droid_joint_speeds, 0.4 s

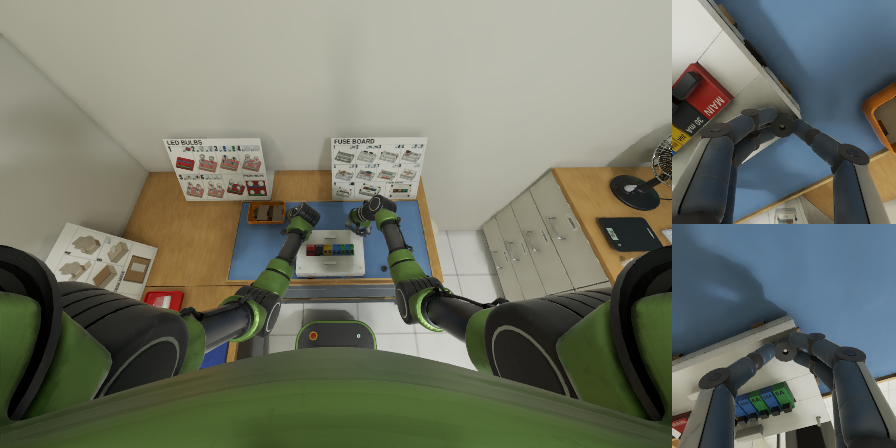R joints -8 12 66 39 -66 101, 539 -94 93, -1 -2 -100, -27 -96 2, 15, tips 0 -17 145, 12 14 145, -12 16 146. L joints -16 9 70 -38 -64 -105, 535 150 91, -1 -1 -100, 70 72 -2, 15, tips 0 17 144, 12 -16 146, -12 -15 146. Torso joints 841. Base. Head 0 63. Camera 99 1 1027, 45 0 -89, 0 -100 0

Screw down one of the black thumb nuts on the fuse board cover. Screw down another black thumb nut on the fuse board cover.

[-0.18, -0.13, 0.16, -0.84, 0.64, 1.67, 0.83, 0.000, -0.039, 0.013, 0.000, 0.025, 0.005, 0.000, 0.028, 0.008, 0.19, -0.11, 0.12, 0.94, 0.60, -1.76, 0.84, 0.000, 0.034, 0.011, 0.000, -0.032, 0.009, 0.000, -0.028, 0.008, 0.000, 0.000, 0.000, 0.000, 0.00, 0.00]
